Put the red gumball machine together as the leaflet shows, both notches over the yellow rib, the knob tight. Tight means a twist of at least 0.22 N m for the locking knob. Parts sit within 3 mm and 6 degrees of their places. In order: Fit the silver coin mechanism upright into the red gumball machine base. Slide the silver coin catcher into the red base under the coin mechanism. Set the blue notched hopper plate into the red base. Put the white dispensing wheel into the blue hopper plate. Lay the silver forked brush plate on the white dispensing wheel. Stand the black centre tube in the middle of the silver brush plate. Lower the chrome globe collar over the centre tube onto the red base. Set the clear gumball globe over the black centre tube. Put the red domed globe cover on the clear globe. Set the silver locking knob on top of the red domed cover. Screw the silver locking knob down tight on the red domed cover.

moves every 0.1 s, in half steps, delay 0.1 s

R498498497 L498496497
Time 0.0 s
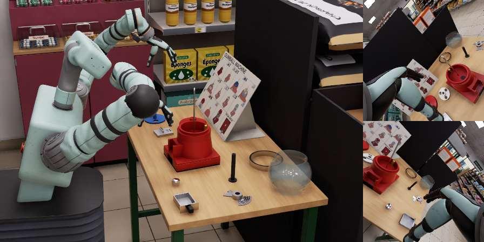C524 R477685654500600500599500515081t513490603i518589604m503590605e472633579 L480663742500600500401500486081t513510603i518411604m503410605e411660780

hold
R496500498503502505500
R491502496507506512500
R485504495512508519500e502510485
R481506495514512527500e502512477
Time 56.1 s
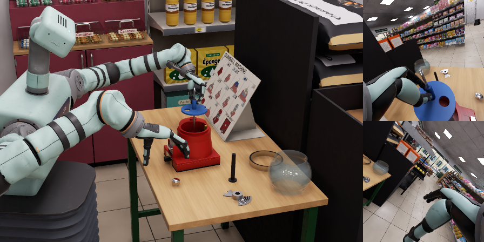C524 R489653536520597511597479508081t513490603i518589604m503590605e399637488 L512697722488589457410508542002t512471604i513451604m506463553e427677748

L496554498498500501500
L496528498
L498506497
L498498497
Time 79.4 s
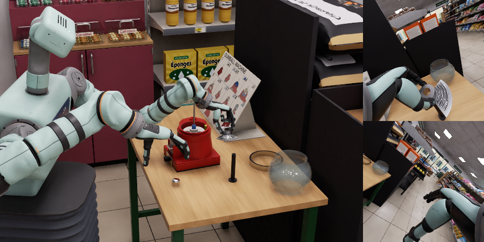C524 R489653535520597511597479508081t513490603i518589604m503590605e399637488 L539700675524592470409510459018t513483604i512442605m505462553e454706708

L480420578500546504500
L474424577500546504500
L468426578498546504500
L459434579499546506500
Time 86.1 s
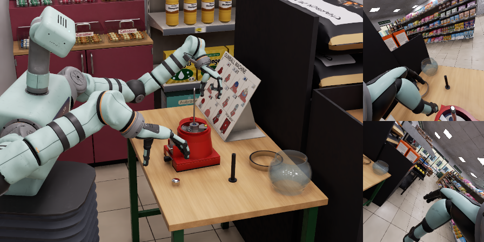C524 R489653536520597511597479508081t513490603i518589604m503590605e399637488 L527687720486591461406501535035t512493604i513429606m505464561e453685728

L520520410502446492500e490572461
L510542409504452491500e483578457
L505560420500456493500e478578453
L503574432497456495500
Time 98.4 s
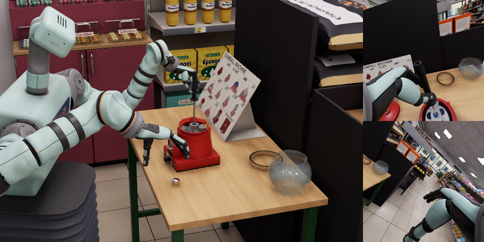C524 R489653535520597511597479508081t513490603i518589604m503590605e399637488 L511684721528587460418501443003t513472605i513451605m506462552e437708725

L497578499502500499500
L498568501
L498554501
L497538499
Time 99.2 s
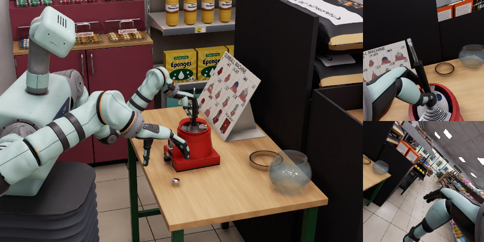C524 R489653535520597511597479508081t513490603i518589604m503590605e399637488 L511708721529587460418501443003t513472605i513451605m506462552e427723713

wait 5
L498496501t501492497i501507498
Lt500498499i500502499
L497494502t500501500i500499500
L495490503t500501500i500499500
L490474511t500502500i500498500
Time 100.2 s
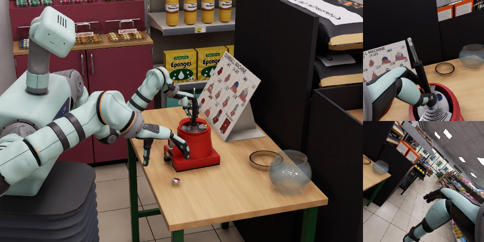C524 R489653535520597511597479508081t513490603i518589604m503590605e399637488 L511708721529587460418501443005t513473605i513449605m506462552e427722714

L485456521t500502500i500498500
L481438526503502498500t500506500i500494500m500500502
L477422528508504498500t500510500i500490500m500501504e517460546
L481408526512510497500m500500505e523446552
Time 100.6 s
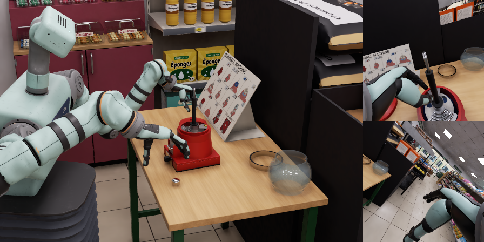C524 R489653535520597511597479508081t513490603i518589604m503590605e399637488 L508700725529587461417503444009t513476605i513446605m506462553e429718719

L491398520517518497500t500505500m500500505e527432556
L511398503519526493500m500500505e541428543
L532406483520532490500m500501504e555434518
L552422463519534488500m500501503e568448489
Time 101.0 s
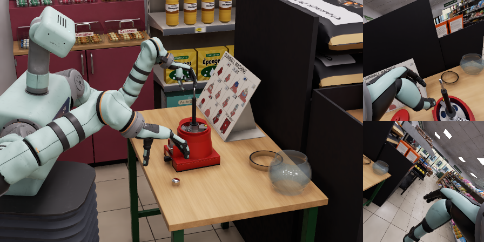C524 R489653536520597511597479508081t513490603i518589604m503590605e399637488 L507679729528591468411512456021t513484605i513438605m506463559e435704730

L568438451517534485500e575462466
L579462445516532483500e572482446
L583486444516526483500e564496437
L582518450516514483500e543516433
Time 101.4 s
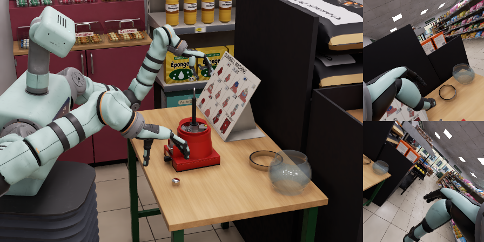C524 R489653535520597511597479508081t513490603i518589604m503590605e399637488 L522666719529592473405524482021t513484605i513438605m506464562e450695725

L577546457514504484500e523532439
L569566467512494488500
L561580474511488491500
L556588480512484493500
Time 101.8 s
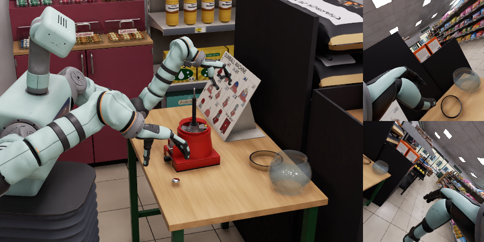C524 R489653535520597511597479508081t513490603i518589604m503590605e399637488 L539675710536592481407534490021t513484605i513438605m506464562e456700713

L552594485510480494500
L548596487510478494500
L544596487511478495500
L542598488510478496500
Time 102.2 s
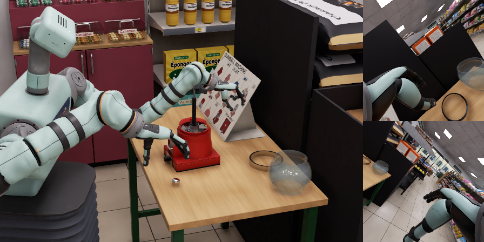C524 R489653535520597511597479508081t513490603i518589604m503590605e399637488 L552694707541591493410539480021t513484605i513438605m506464562e454707706

L540600489510480496500
L538602489510480496500
L533602489511482495500
L529602489512484497500
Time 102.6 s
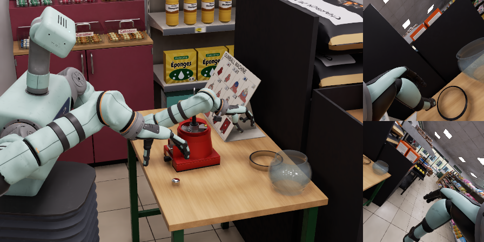C524 R489653535520597511597479508081t513490603i518589604m503590605e399637488 L560713706542591505414541471021t513484605i513438605m506464562e453711699

L523598491510486496500
L513580494507492496500
L504558495506498499500
L498532497504498500500
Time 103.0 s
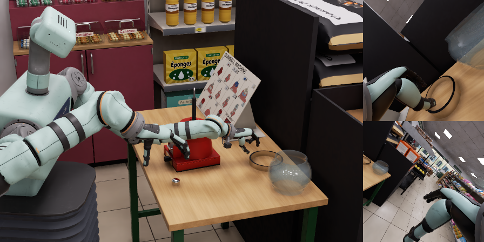C524 R489653535520597511597479508081t513490603i518589604m503590605e399637488 L567736704543589517419546464021t513484605i513438605m506464562e455712693

hold
hold
hold
Lt500501500i499498500m500500501
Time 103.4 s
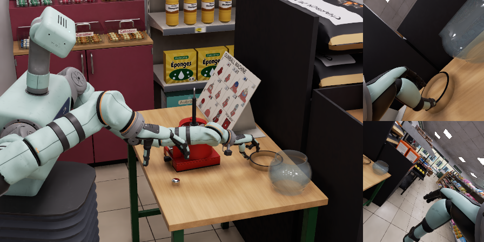C524 R489653535520597511597479508081t513490603i518589604m503590605e399637488 L567741704543588519419547465021t513484605i513438605m506464562e455712692

Lt500506501i500492501m499499510
Lt500515501i502484501m498490528
Lt500522499i504477499m498465539
Lt500520497i504484498m499454532
Li503489498m500461515
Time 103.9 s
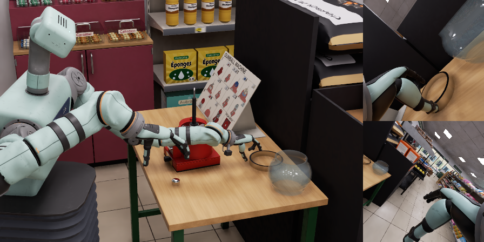C524 R489653535520597511597479508081t513490603i518589604m503590605e399637488 L567741704543588519419547465047t513497606i515422607m504454590e455712692

Lm500475503
hold
hold
Lt500501500
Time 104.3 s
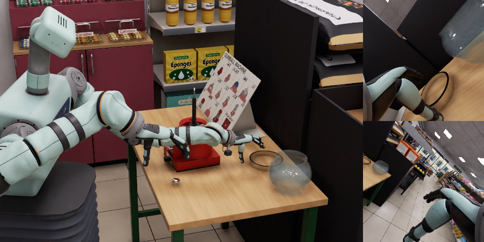C524 R489653535520597511597479508081t513490603i518589604m503590605e399637488 L567741704543588519419547465081t513510603i518411604m503412606e455712692

hold
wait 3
L498500501t500491501i500506501m500503499
L498504501t500486501i500512501m500508499
L498506501t500484501i500514501m500511500
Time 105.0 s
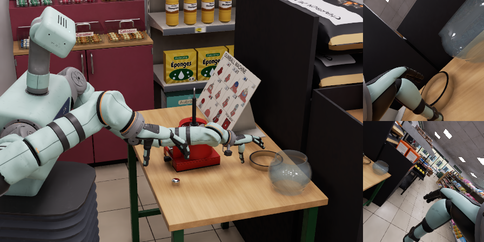C524 R489653535520597511597479508081t513490603i518589604m503590605e399637488 L567741704543588519419547465080t513506604i518415605m503413605e455712692

L498506501t500486500i500512500m500513500
L498506501t500487500i500512500m500513500
L497506502t500487500i500511500m500512500
L497506502t500488500i500512500m500512500
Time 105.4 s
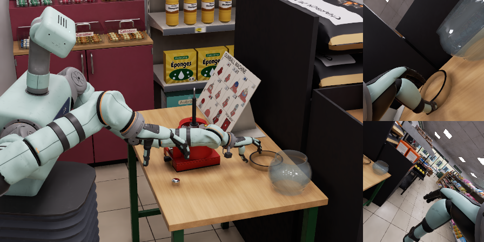C524 R489653535520597511597479508081t513490603i518589604m503590605e399637488 L567743704543588519419547465046t513489604i517431605m503428605e455712691

L498506501499500498500i500511500m500512500
L498506501t500498500i500506500m500507500
L498506501t500498500i500503500m500505500
L497506499t500500499i500502500m500501500
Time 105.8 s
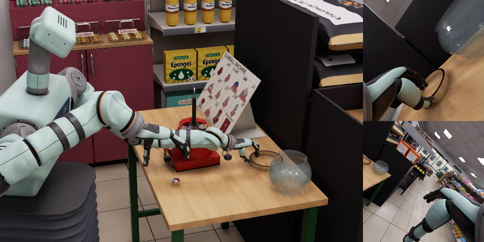C524 R489653535520597511597479508081t513490603i518589604m503590605e399637488 L567746704543588519419547465026t513480604i517442606m503441605e455712691

L497504499t500495499i500505499m500501500
L497504502t500501500i500501500
L497506502t500497500i500502499m500502500
L498506501t500501501i500498500
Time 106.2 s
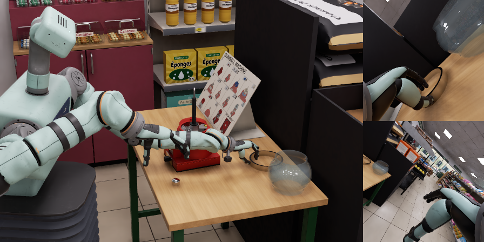C524 R489653535520597511597479508081t513490603i518589604m503590605e399637488 L567747704543588519419547465022t513478604i517445605m503442605e455712691

L498506501t500499500i500501500m500501500
L498504501t500501500i500498500
L498504501i500499500
L497502499
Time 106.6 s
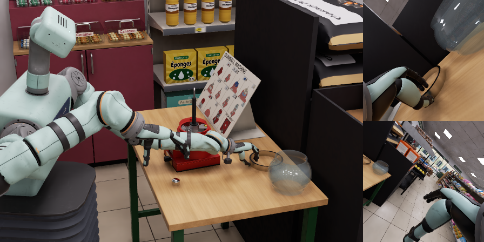C524 R489653535520597511597479508081t513490603i518589604m503590605e399637488 L568749704543588518419547465021t513478604i517445605m503443605e456711691

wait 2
L497496502
Lt500498500i500501500m500503500
Lt500496500i500504500m500505500
hold
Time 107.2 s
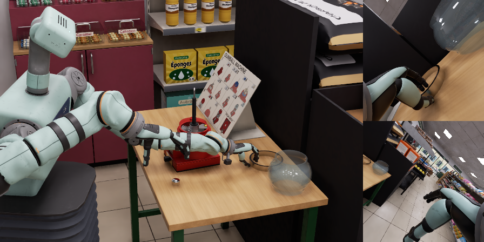C524 R489653535520597511597479508081t513490603i518589604m503590605e399637488 L567750704543588518419547465020t513477604i517444605m503445605e456712690

Lt500497500i500504500m500505500
Lt500497500i500504500m500505500
Li500504500m500505500
Lt500497500i500504500m500505500
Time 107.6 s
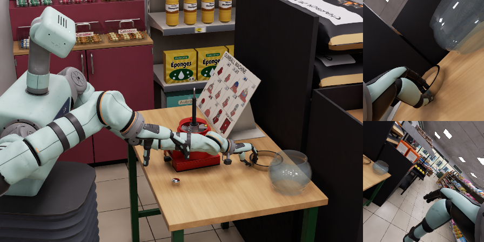C524 R489653535520597511597479508081t513490603i518589604m503590605e399637488 L567750704543588518419547465011t513473604i517450605m503451605e456712690

Lt500497501i500504501m500501500
Lt500497500i500504500
Lt500496500i500506500
Lt500497499i500504499m500503499
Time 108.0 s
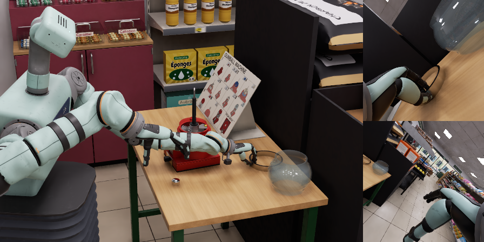C524 R489653535520597511597479508081t513490603i518589604m503590605e399637488 L567750704543588518419547465006t513471605i518453606m503452606e456711690

Lt500491497i500507497m500505498
Lt501485494i499511494m500506497
Lt502483494
L498494501t502482493i499511494m501506498
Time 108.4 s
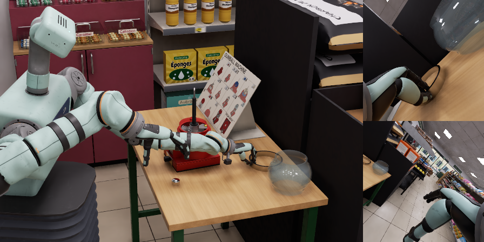C524 R489653535520597511597479508081t513490603i518589604m503590605e399637488 L567750704543588518419547464002t513470604i518456606m503454605e456711690

L498476501500502500500t502483494i499511495
L497454502
L490430504502506499500
L486410504501510497500e487504532
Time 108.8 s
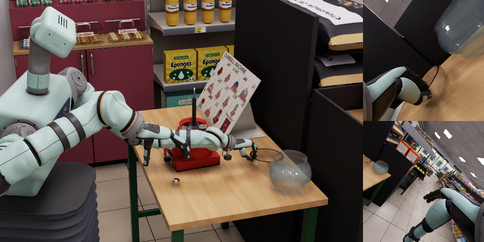C524 R489653535520597511597479508081t513490603i518589604m503590605e399637488 L567744704543588518418547466001t513468604i517454606m504454606e455712691

L478400506499512498500
L471396511500514500500
L465398512502514499500
L461398512502514499500
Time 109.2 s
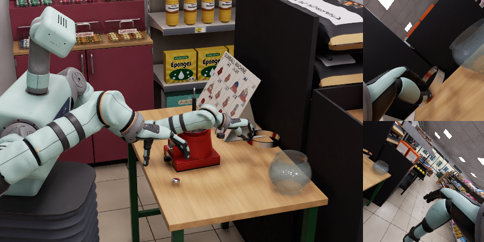C524 R489653535520597511597479508081t513490603i518589604m503590605e399637488 L562722705545588514416547474001t513468604i517454606m504454606e452713699

L457400515500514500500
L453402515500514500500t501486495i500513495m500507497
L449402517500514500500
L446404519499514498500
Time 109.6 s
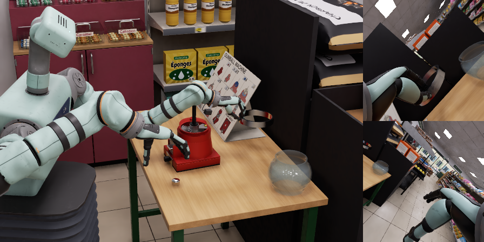C524 R489653535520597511597479508081t513490603i518589604m503590605e399637488 L553701708547588510414548483001t513468604i518455606m504454606e449712706

L442408520499516498500e496478543
L437412520500516500500
L432416523498518501500t502484494m499508496
L426422525498520501500
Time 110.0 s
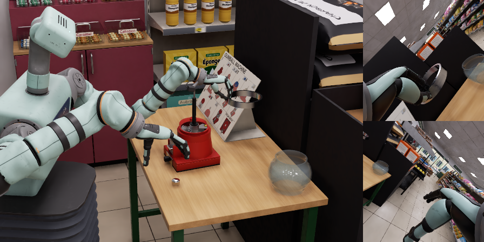C524 R489653535520597511597479508081t513490603i518589604m503590605e399637488 L540682712548588504413548494002t513469604i519456606m504454606e448708714

L418430527498522501500
L413440530498524501500
L408450533499526498500
L404460535499528498500e448488549
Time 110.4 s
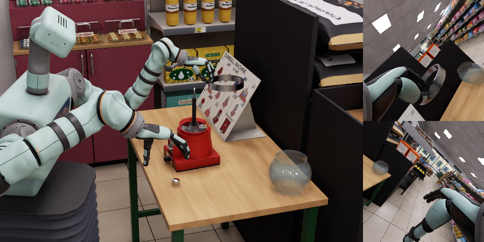C524 R489653535520597511597479508081t513490603i518589604m503590605e399637488 L522669717548588496413548509001t513469604i519456606m502454606e443703726

L401474537498530497500e442496540
L403488536498532497500e437504534
L418506531496532498500e444514520
L442526524496530498500e458522505
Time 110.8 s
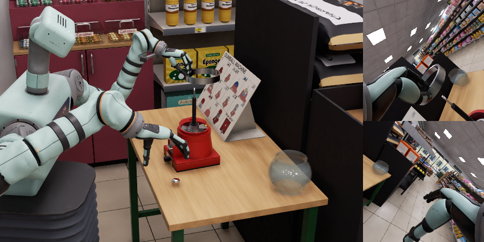C524 R489653536520597511597479508081t513490603i518589604m503590605e399637488 L502665725549586484419551528001t513469604i519456606m502455606e430702735

L469552514497520499500e472538482
L490572506e481552462
L498582501e484556451
L499584498t503484494m502508495e484556447
